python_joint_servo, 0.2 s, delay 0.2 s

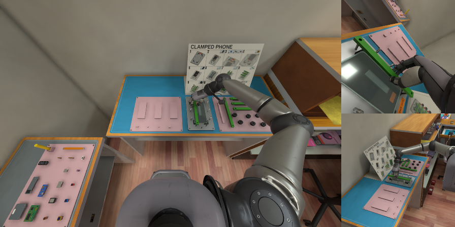R joints 80 53 88 83 -58 -64 -71, 506 -144 51, -2 2 -100, 0 100 2, 9, tips 13 28 105, 21 49 106, 6 49 106, -8 36 47. Torso joints 830. Base. Head 0 59. Camera 119 -2 602, 51 0 -86, 0 -100 0
arm.servo_j([1.395, 0.917, 1.535, 1.440, -1.014, -1.114, -1.241])
arm.gripper.move(0.009)
arm.move_thumb(0.013, 0.028, 0.105)
arm.move_index(0.021, 0.049, 0.106)
arm.move_middle(0.006, 0.049, 0.106)
arm.move_ring(-0.008, 0.036, 0.047)
torso.move(0.830)
base.move(0.000, 0.000, 0.000)
head.move(0.002, 1.029)

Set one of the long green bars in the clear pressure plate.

arm.servo_j([1.379, 0.916, 1.530, 1.438, -1.017, -1.092, -1.258])
arm.gripper.move(0.000)
arm.move_thumb(0.016, 0.046, 0.098)
arm.move_index(0.019, 0.040, 0.103)
arm.move_middle(0.005, 0.040, 0.102)
